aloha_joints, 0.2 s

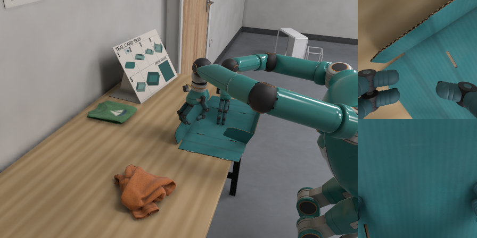R joints 110 50 -63 90 88 -98 -25, 559 -98 816, 0 0 -100, 2 100 0, 126, tips 0 -75 145, 12 74 146, -12 74 147. L joints 134 52 -93 69 -75 84 -84, 652 144 888, 10 0 -99, -62 -78 -7, 38, tips 0 28 129, 12 -27 131, -12 -26 131. Torso joints 323. Base. Camera 383 1286 1548, 24 -84 -48, -96 -29 3
[2.334, 0.912, -1.626, 1.205, -1.305, 1.462, -1.474, 0.30, 0.000, 0.028, 0.129, 0.012, -0.027, 0.131, -0.012, -0.026, 0.131, 1.917, 0.876, -1.103, 1.566, 1.531, -1.703, -0.439, 1.00, 0.000, -0.075, 0.145, 0.012, 0.074, 0.146, -0.012, 0.074, 0.147, 0.323, 0.000, 0.000, 0.000]

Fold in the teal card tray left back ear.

[2.300, 0.814, -1.609, 1.016, -1.328, 1.452, -1.704, 0.30, 0.000, 0.029, 0.129, 0.012, -0.026, 0.131, -0.012, -0.026, 0.131, 1.906, 0.871, -1.111, 1.560, 1.524, -1.694, -0.443, 0.93, 0.000, -0.068, 0.148, 0.012, 0.069, 0.148, -0.012, 0.071, 0.147, 0.323, 0.000, 0.000, 0.000]
